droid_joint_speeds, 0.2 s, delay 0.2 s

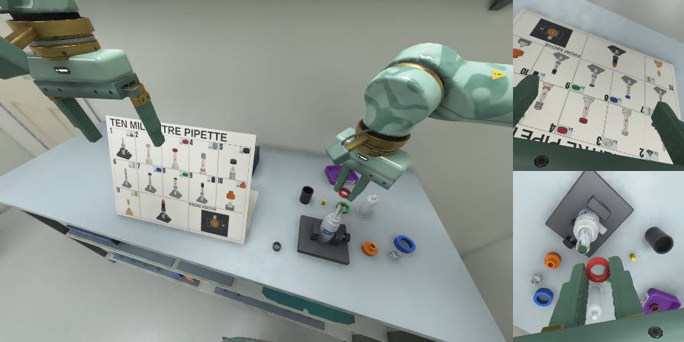R joints 121 42 -97 118 -110 107 -94, 436 -159 198, 2 0 -100, 71 71 1, 21. L joints 157 53 -119 113 164 -116 91, 413 261 320, 0 0 -100, 1 100 0, 110. Torso joints 248. Base. Camera 186 8 485, 71 7 -70, 10 -99 0

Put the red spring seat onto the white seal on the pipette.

[-0.02, 0.03, 0.02, 0.03, 0.01, -0.02, 0.05, 1.00, 0.00, 0.00, 0.00, 0.01, 0.00, 0.00, 0.00, 0.00, 0.000, 0.000, 0.000, 0.00]
